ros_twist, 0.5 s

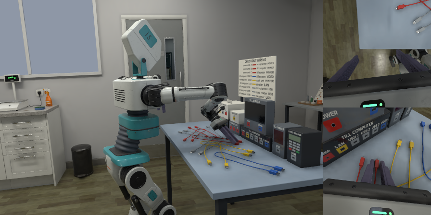R 509 -341 21, 25 -67 -70, -94 -34 -1, 21. L 387 315 147, 10 -2 -99, -21 -98 0, 128. Base. Camera -503 -1241 444, 49 86 -15, 86 -50 -5

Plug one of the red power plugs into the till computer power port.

right_twist: {linear: {x: -0.001, y: 0.000, z: 0.002}, angular: {x: 0.00, y: 0.00, z: 0.00}}
right_gripper: {position: 0.000}
left_twist: {linear: {x: 0.000, y: 0.000, z: 0.000}, angular: {x: 0.00, y: 0.00, z: 0.00}}
left_gripper: {position: 0.128}
cmd_vel: {linear: {x: 0.000, y: 0.000}, angular: {z: 0.000}}
